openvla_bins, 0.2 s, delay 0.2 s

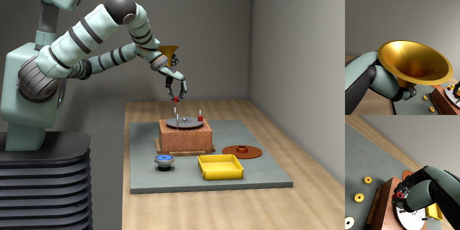R 12 -60 1682, 1 97 25, 97 5 -25, 8, tips 13 29 104, 20 48 106, 5 50 105. L -21 -211 1979, 9 53 -84, -100 3 -8, 28, tips 13 -18 104, 21 -58 105, 5 -59 105. Base. Camera 1363, -1 -97 -25

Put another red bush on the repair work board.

131 152 159 128 128 128 0 128 128 128 128 128 128 128 128 128 128 128 128 128 128 128 41 128 128 128 128 128 128 128 128 128 128 128 128
